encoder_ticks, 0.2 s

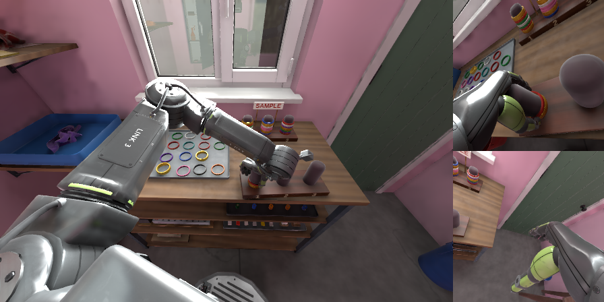R joints 116 69 -71 96 87 -98 26, 450 -385 354, 0 0 -100, 100 0 0, 96, tips 15 -12 123, 21 106 124, 4 106 125, -13 107 122, -28 104 102. L joints 102 14 -112 107 -111 94 -46, 459 62 52, -1 0 -100, -76 -65 1, 53, tips 15 -12 124, 21 -81 125, 4 -80 125, -12 -74 122, -28 -76 109. Torso joints 317. Base. Head 23 43. Camera 98 30 511, 67 29 -68, 39 -92 0
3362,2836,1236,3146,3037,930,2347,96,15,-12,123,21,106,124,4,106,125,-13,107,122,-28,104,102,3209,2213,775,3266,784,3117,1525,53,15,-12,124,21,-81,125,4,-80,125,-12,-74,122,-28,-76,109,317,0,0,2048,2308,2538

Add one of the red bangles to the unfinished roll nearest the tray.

3362,2836,1236,3145,3037,930,2347,96,15,-12,123,21,106,124,4,106,125,-13,107,122,-28,104,102,3211,2214,776,3268,787,3117,1524,59,14,-8,124,21,-85,125,4,-84,125,-12,-79,122,-28,-81,109,317,0,0,2048,2308,2538
